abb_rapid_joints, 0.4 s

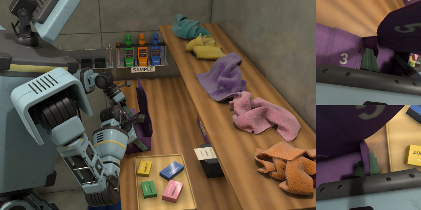R joints 31 15 -44 121 -14 -106 64, 420 -143 22, 53 -24 -82, -40 -92 1, 9. L joints 55 32 -53 103 59 -59 36, 491 51 45, 27 -62 -74, -33 -78 53, 0. Torso joints 469. Base. Camera -268 -1134 937, 52 68 -51, 80 -61 1
T_ROB_R: MoveAbsJ [30.8,14.9,-44.5,120.5,-14.0,-105.6,63.6], vmax, fine, tool0;
T_ROB_R: g_MoveTo 9.0;
T_ROB_L: MoveAbsJ [55.0,31.9,-52.9,103.1,59.1,-59.1,36.0], vmax, fine, tool0;
T_ROB_L: g_MoveTo 0.0;
Set_torso [469.2];
Set_base [0.0,0.0,0.0];

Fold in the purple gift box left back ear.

T_ROB_R: MoveAbsJ [30.5,15.2,-45.0,119.6,-15.3,-104.5,64.6], vmax, fine, tool0;
T_ROB_R: g_MoveTo 0.2;
T_ROB_L: MoveAbsJ [57.7,26.6,-55.7,101.5,52.4,-62.8,40.0], vmax, fine, tool0;
T_ROB_L: g_MoveTo 2.4;
